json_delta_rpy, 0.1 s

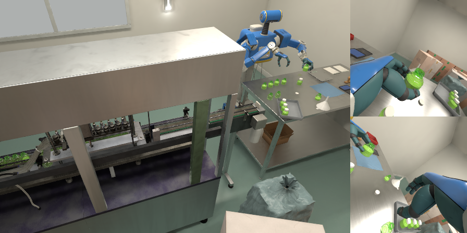R 519 -69 1184, 32 10 -94, 77 55 32, 52, tips 15 13 124, 21 80 125, 4 80 125. L 518 239 1101, 53 -78 -34, -83 -56 0, 42, tips 16 -16 124, 22 -73 125, 5 -73 125. Base. Camera 2154 -1719 2236, -73 25 -63, 32 95 0

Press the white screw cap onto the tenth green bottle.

{"right": {"position": {"x": 4.4, "y": 5.9, "z": -5.7}, "rotation": {"roll": 0.1, "pitch": 0.5, "yaw": 0.5}}, "left": {"position": {"x": 0.0, "y": -0.4, "z": 0.1}, "grip": 0.28}}
